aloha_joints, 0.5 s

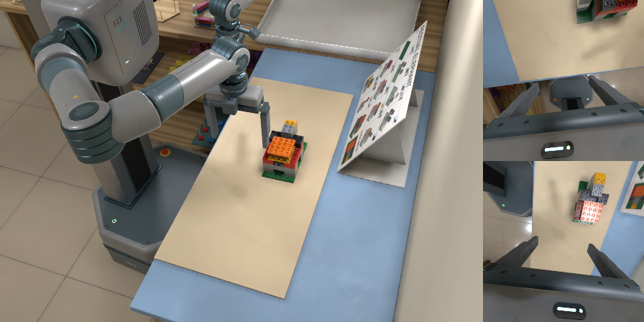R joints 106 40 -98 112 -78 88 -25, 552 -180 209, 0 0 -100, 99 12 0, 128. L joints 99 28 -94 135 95 -84 113, 400 78 147, 0 0 -100, 11 -99 0, 128. Torso joints 647. Camera 1011 -942 1142, -34 56 -76, 90 43 -8
[1.720, 0.482, -1.649, 2.353, 1.657, -1.471, 1.970, 1.00, 1.858, 0.692, -1.711, 1.956, -1.358, 1.530, -0.444, 1.00, 0.647]

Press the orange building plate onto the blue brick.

done
